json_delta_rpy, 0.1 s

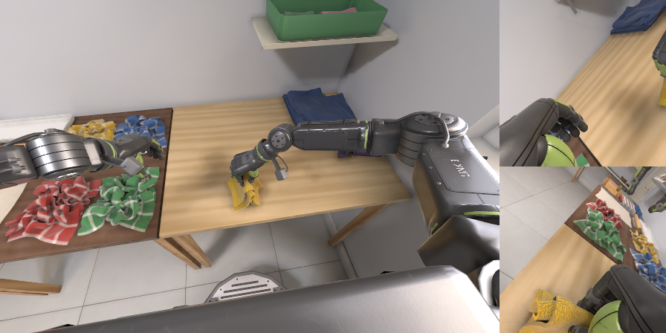R 438 -34 864, 1 4 -100, 2 100 4, 6, tips 14 25 124, 20 46 124, 3 46 125, -13 47 121, -28 49 109. L 444 209 1001, 9 -3 -100, -93 35 -10, 50, tips 15 -14 124, 21 -79 125, 4 -80 126, -12 -80 122, -28 -81 109. Base. Head -8 54. Camera 96 -9 1430, 58 -8 -81, -14 -99 0

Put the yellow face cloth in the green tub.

{"right": {"position": {"x": 0.1, "y": -0.1, "z": 4.2}, "rotation": {"roll": 0.0, "pitch": 0.0, "yaw": -0.3}, "grip": 0.00}}
